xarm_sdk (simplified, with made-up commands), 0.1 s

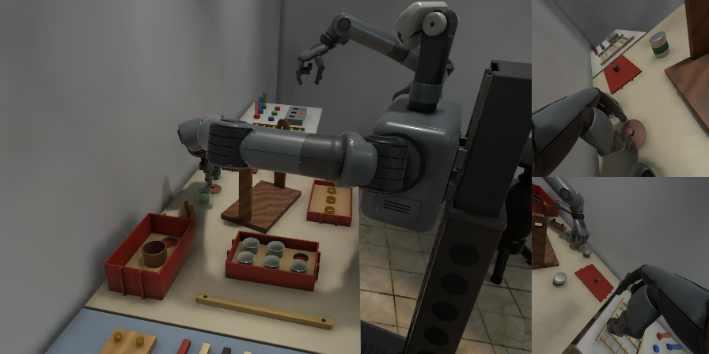R 481 -420 305, 0 -1 -100, 88 48 -1, 28, tips 17 15 123, 26 76 125, 6 43 74, -13 40 67. L 635 -5 45, 0 0 -100, -28 96 0, 14, tips 17 -25 124, 25 -67 125, 6 -44 75, -13 -40 67. Base. Camera -6 925 636, 38 -80 -46, -89 -45 4
right.set_servo_cartesian([480.6, -419.7, 305.2, -179.7, 0.4, 118.6])
right.set_gripper_position(248)
right.move_thumb(16.7, 15.3, 123.1)
right.move_index(26.2, 76.4, 124.7)
right.move_middle(5.6, 43.3, 74.4)
right.move_ring(-13.1, 40.2, 66.8)
left.set_servo_cartesian([634.8, -5.0, 45.0, 180.0, -0.1, -164.0])
left.set_gripper_position(125)
left.move_thumb(17.0, -24.8, 123.8)
left.move_index(25.3, -67.3, 125.2)
left.move_middle(5.6, -43.6, 75.0)
left.move_ring(-13.1, -40.2, 66.7)
base.move(0.0, 0.0, 0.0)

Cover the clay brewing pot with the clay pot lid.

right.set_servo_cartesian([480.6, -420.0, 305.0, -179.7, 0.4, 118.6])
right.set_gripper_position(249)
right.move_thumb(15.9, 15.2, 123.1)
right.move_index(26.0, 76.4, 124.7)
right.move_middle(5.6, 43.3, 74.5)
right.move_ring(-13.2, 40.2, 66.2)
left.set_servo_cartesian([635.0, -5.1, 40.8, 179.9, -0.1, -164.1])
left.set_gripper_position(129)
left.move_thumb(17.1, -24.4, 123.5)
left.move_index(25.2, -67.6, 125.3)
left.move_middle(5.6, -43.7, 75.6)
left.move_ring(-13.1, -39.8, 67.0)
